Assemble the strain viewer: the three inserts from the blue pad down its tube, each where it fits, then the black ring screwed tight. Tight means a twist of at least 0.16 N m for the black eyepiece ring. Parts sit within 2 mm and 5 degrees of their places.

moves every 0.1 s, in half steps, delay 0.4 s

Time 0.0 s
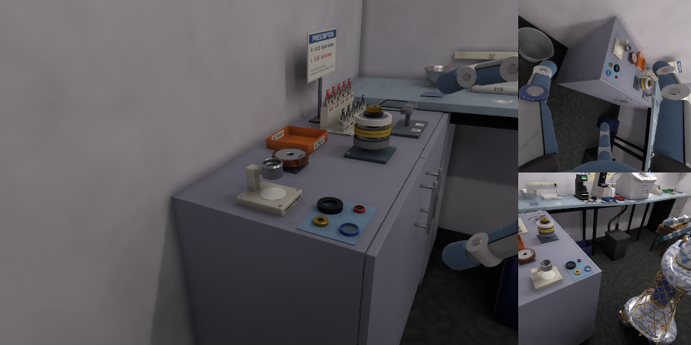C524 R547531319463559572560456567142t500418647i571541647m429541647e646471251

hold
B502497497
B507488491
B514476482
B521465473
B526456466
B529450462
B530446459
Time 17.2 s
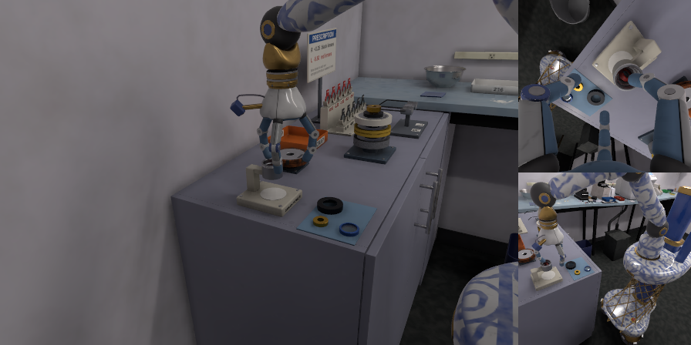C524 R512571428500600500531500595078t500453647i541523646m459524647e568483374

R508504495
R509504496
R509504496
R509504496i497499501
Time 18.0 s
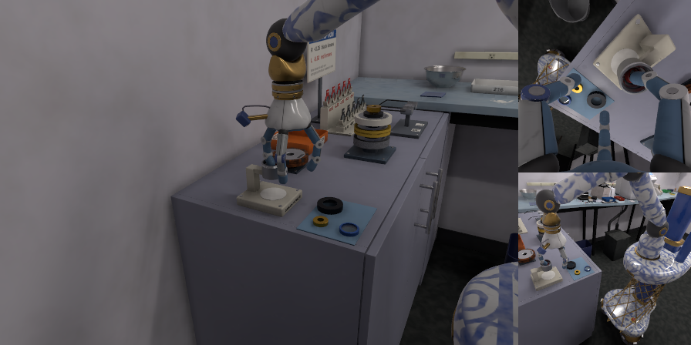C524 R514576427499600500530500595081t500453647i545524646m459524647e568482374

R508496498i487499500
R504494500i485498499
R497488501i496499500
R495474504
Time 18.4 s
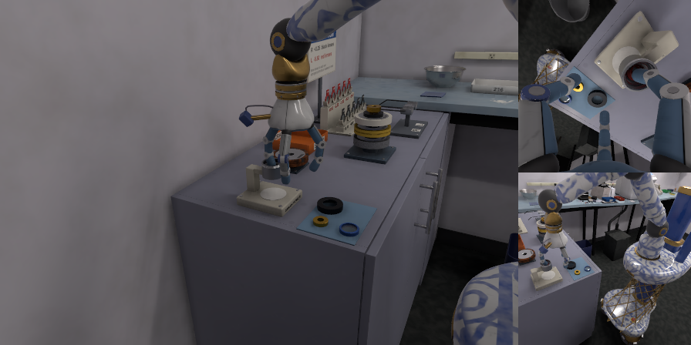C524 R515576426499600501530500595083t500453647i549524647m459524647e569481373

R492464514
R477472533i501500500
R465484549i503500500
R469494542
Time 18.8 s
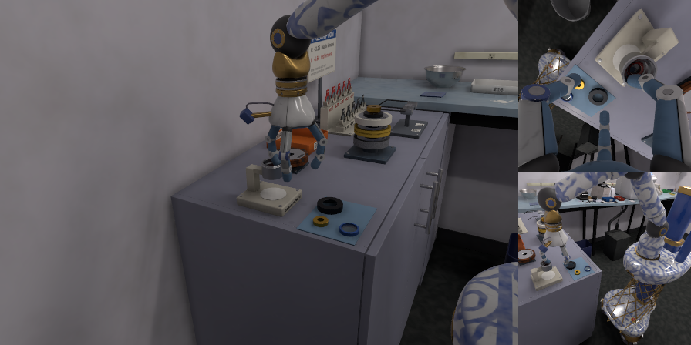C524 R516574426500600500530500595077t500453647i539523647m459524647e570481373

R481498526
R492498514
R496498507
hold
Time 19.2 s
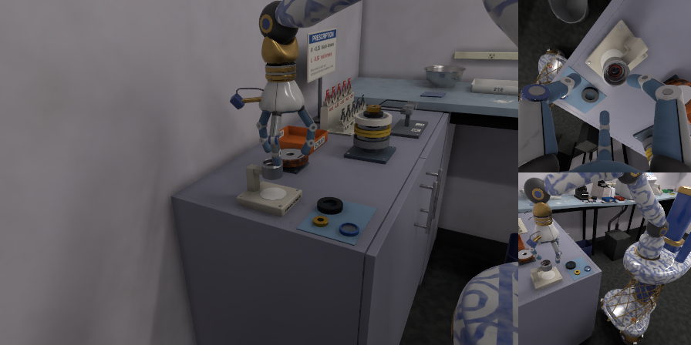C524 R510568434500600499530501595077t500453647i539523647m459524647e567485377

hold
hold
hold
hold
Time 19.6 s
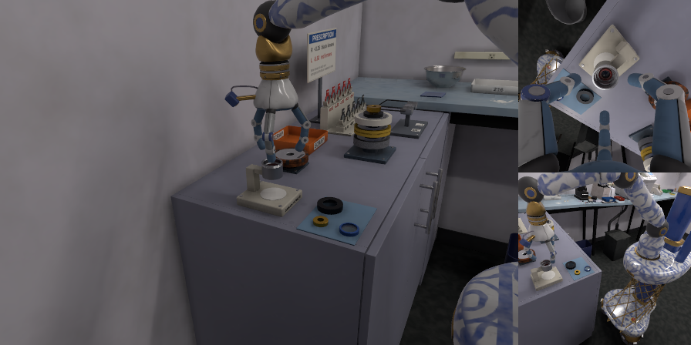C524 R509568437500600500530500595078t500453647i540523647m459524647e564489379

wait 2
R503500495504500505500t500506497i495497496m505497497
R509500489511500509500t500510492i490495490m510494491
R517498480518500516500t500512489i489494488m511494489
R521498473524500522500t500512489i490494490m510494489
R525498468525500525500t500508497i498499501m502499501
R525498468525500525500t500506499i492495499m508495499
R523500470525500525500t500495503i498499498m502499498
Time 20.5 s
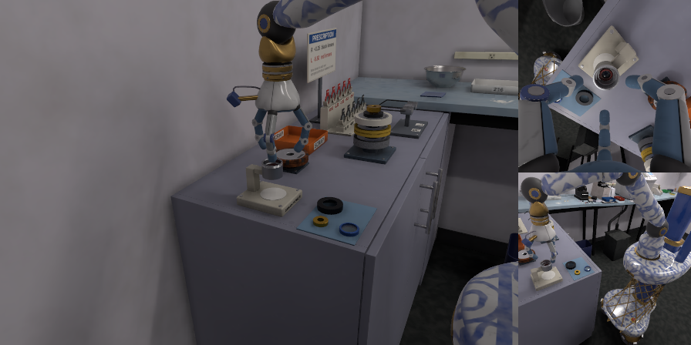C524 R509568436497600503530498595065t500459643i535520642m465520643e567485377

R525502471526500526500t500496497i501500496m500500495
R526504469526500526500t500500497i501501498m499501498
R528510466524500522500t500502498i496498497m504498497
R532530461509500508500t500507498i488493494m512493494
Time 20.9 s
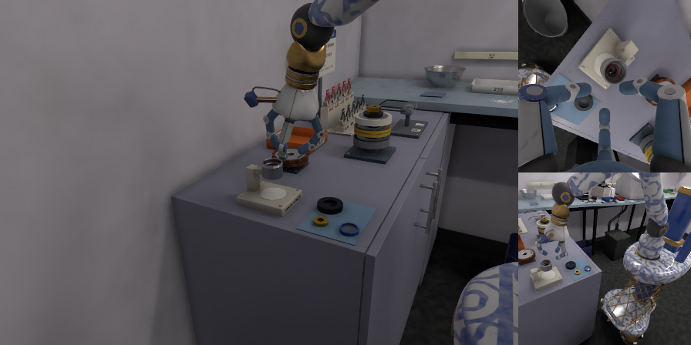C524 R513568430480596521532486594044t500472635i526515636m473515637e578472364

R531550458493500493500t500502499i501500500m499500500
R523556470482500484500m496502502
R514552481476500478500
R511546486474500474500
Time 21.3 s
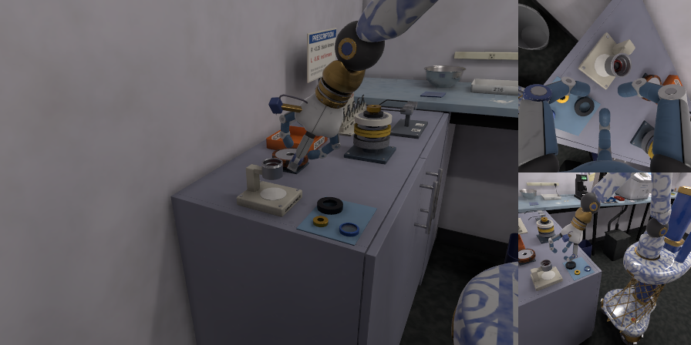C524 R519569424463584539536474590042t500470633i524514632m476514632e587466353

R511546486472500473500t500500501i501501501
R511546486474500474500
R508546486474500474500
R507540488477500476500e468532544
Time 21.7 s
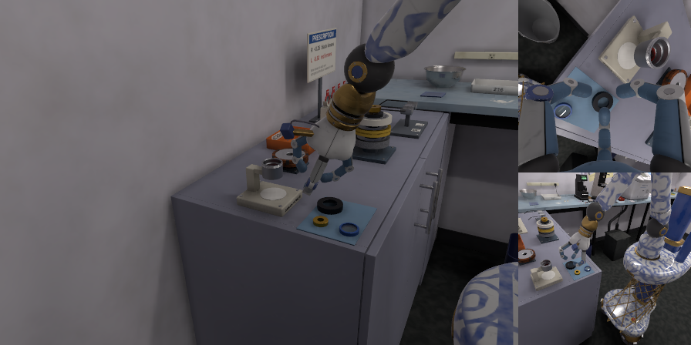C524 R524580417471591530533480592039t500472632i524513632m476513632e584467356

R506534490483500482500
R506522494487500490500
R503512495493500493500
R502506497496500495500
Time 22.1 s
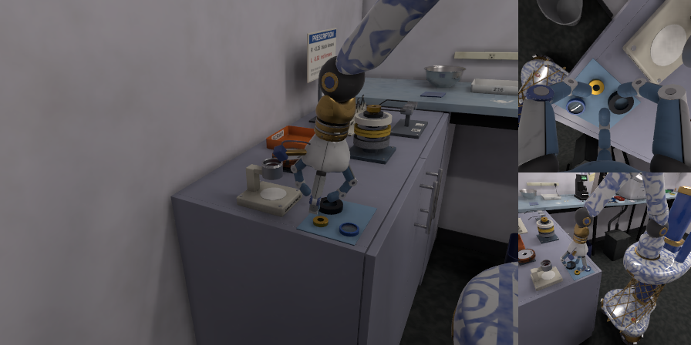C524 R527590413489599511531493595041t500472633i525514633m476514632e576473364

R500504500
hold
hold
hold
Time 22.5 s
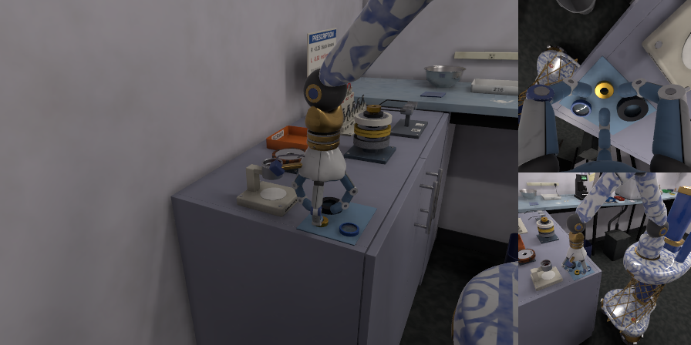C524 R528596411499600501530500595041t500472633i525514633m476514632e572477370

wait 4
R500510500
R502520501
R501524503
R501520503
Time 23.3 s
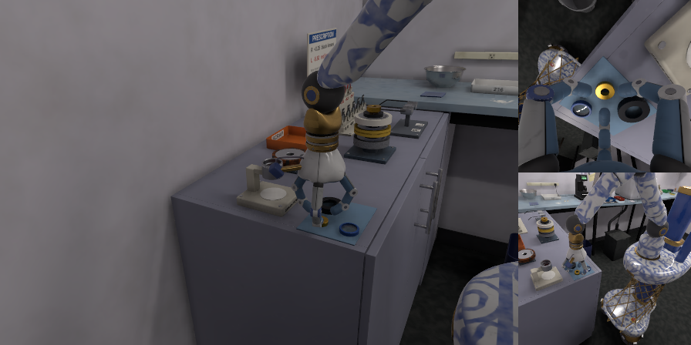C524 R528596411500600500530500595041t500472633i525514633m476514632e572478370

R500512500
hold
hold
Rt500503500i498499501m502499501
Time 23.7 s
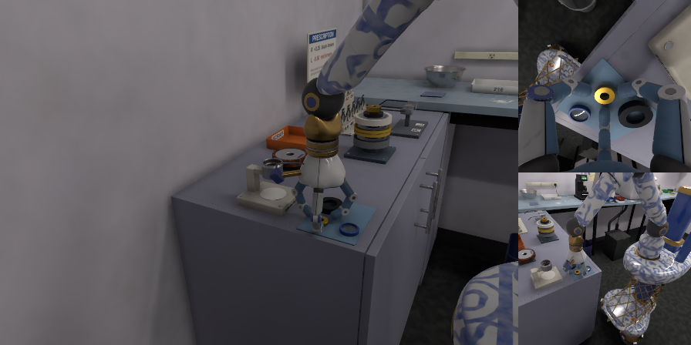C524 R528600411500600500530500595041t500472633i525514633m476514632e570480372

Rt500505500i496498501m504498501
hold
Rt500504500i496498500m504497500
Ri496497500m504497500
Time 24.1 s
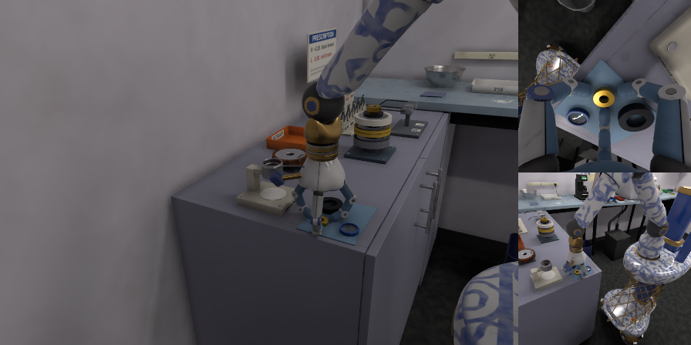C524 R528601411500600500530500595041t500472633i525514632m476514632e570480372

Rt500503500i496497500m504497500
Ri496498500m504498500
Rt500499500i499500500m501500500
Rt500501498i495497497m505498497
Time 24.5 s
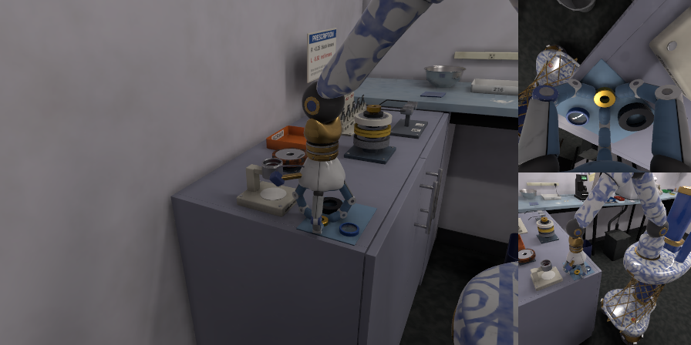C524 R528601411500600500530500595032t500477633i522513632m479512632e570480372

Rt500505497i491495495m509495495
R500500500t500507496i490494494m511494494
R500480500m510495495
R498458503
R493430512m509495495
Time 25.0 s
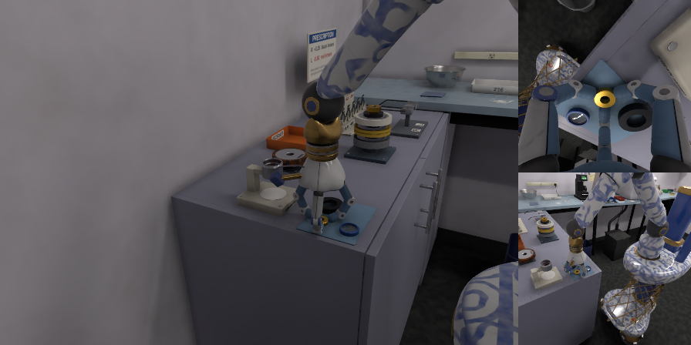C524 R528601411500600500530500595027t500478632i519511632m482510632e570480372

R483412523
R475408536t500505497i490496495
R468416548m509496494
R458432563
